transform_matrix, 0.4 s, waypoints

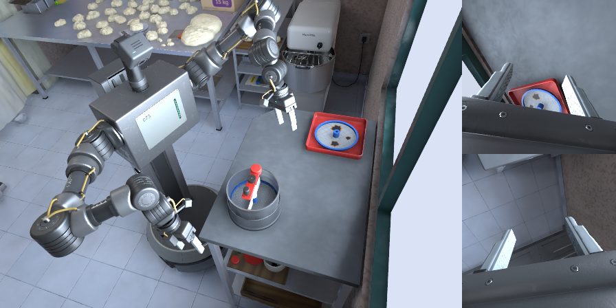R 525 -279 124, 32 7 -94, 90 30 33, 75. L 526 279 243, 32 -7 -95, -89 31 -32, 75. Camera 1002 -468 1066, -50 45 -74, 76 64 -11
right matrix: -0.308 0.896 0.320 0.525 0.951 0.301 0.073 -0.279 -0.031 0.326 -0.945 0.124; gripper: 0.075
left matrix: -0.316 -0.895 0.316 0.526 -0.948 0.309 -0.071 0.279 -0.034 -0.323 -0.946 0.243; gripper: 0.075

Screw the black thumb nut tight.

done
